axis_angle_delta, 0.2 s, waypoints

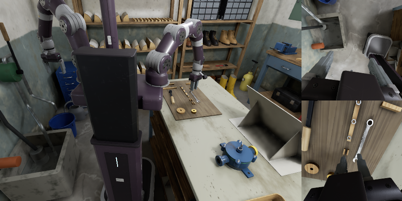R 392 -462 107, -1 -1 -100, 67 -74 0, 29. L 239 498 263, 0 0 -100, 0 -100 0, 94. Base. Camera -704 -206 716, 82 6 -56, 8 -100 2

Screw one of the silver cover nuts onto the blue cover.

right position: 6.2 2.8 -0.8; rotation: 0.00 -0.39 0.92 2.7
left position: 0.0 0.0 0.0; rotation: -0.95 -0.31 0.09 0.1
base: 0.0 0.0 0.0
